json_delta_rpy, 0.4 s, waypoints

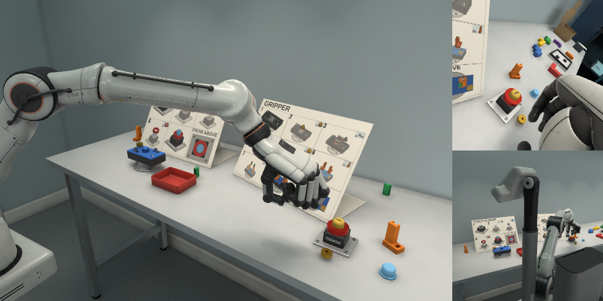R 459 -683 108, 2 -3 -100, 16 -99 4, 21, tips 24 37 154, 24 97 156, 9 62 105, -14 57 94, -30 55 85. Base. Camera -186 -874 521, 80 47 -37, 50 -87 -1

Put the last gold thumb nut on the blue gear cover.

{"arm": {"position": {"x": -26.7, "y": -93.2, "z": -72.5}, "rotation": {"roll": -0.7, "pitch": 0.0, "yaw": -9.1}, "thumb": {"thumb_x": -0.4, "thumb_y": -0.6, "thumb_z": 0.0}, "index": {"index_x": 0.6, "index_y": 0.6, "index_z": -0.1}, "middle": {"middle_x": -0.4, "middle_y": 0.1, "middle_z": -0.6}, "ring": {"ring_x": -0.1, "ring_y": 0.1, "ring_z": -0.2}, "little": {"little_x": 0.1, "little_y": 0.0, "little_z": -0.4}}, "base": {"forward": 0.1, "left": 0.1, "turn_left": 0.0}}
